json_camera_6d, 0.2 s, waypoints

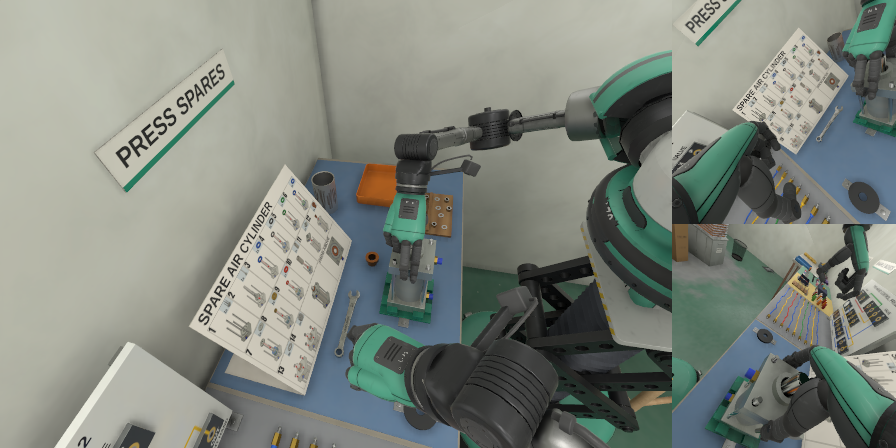R 161 66 670, 13 70 71, -29 71 -64, 90, tips 15 -4 125, 23 103 125, 6 99 126, -10 43 56, -22 42 51. L 71 202 436, 9 67 74, 77 43 -48, 32, tips 16 -15 108, 16 -79 108, 6 -43 74, -10 -40 66, -21 -39 59. Base. Camera 729, -10 -67 -74
{"right": {"position": [0.161, 0.066, 0.670], "rotation": [0.946, 0.120, -0.300, -0.293, 0.708, -0.643], "gripper": 0.090, "thumb": [0.015, -0.004, 0.125], "index": [0.023, 0.103, 0.125], "middle": [0.006, 0.099, 0.126], "ring": [-0.010, 0.043, 0.056], "little": [-0.022, 0.042, 0.051]}, "left": {"position": [0.071, 0.202, 0.436], "rotation": [0.637, -0.610, 0.472, 0.766, 0.429, -0.479], "gripper": 0.032, "thumb": [0.016, -0.015, 0.108], "index": [0.016, -0.079, 0.108], "middle": [0.006, -0.043, 0.074], "ring": [-0.010, -0.040, 0.066], "little": [-0.021, -0.039, 0.059]}, "base": [0.000, 0.000, 0.000]}

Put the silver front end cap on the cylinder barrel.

{"right": {"position": [0.160, 0.063, 0.667], "rotation": [0.947, 0.120, -0.299, -0.292, 0.709, -0.642], "gripper": 0.087, "thumb": [0.015, -0.002, 0.125], "index": [0.024, 0.105, 0.123], "middle": [0.006, 0.099, 0.126], "ring": [-0.010, 0.043, 0.056], "little": [-0.022, 0.042, 0.051]}, "left": {"position": [0.070, 0.202, 0.436], "rotation": [0.637, -0.610, 0.472, 0.766, 0.429, -0.479], "gripper": 0.032, "thumb": [0.016, -0.014, 0.108], "index": [0.016, -0.079, 0.108], "middle": [0.006, -0.043, 0.074], "ring": [-0.010, -0.040, 0.066], "little": [-0.021, -0.039, 0.060]}, "base": [0.000, 0.000, 0.000]}
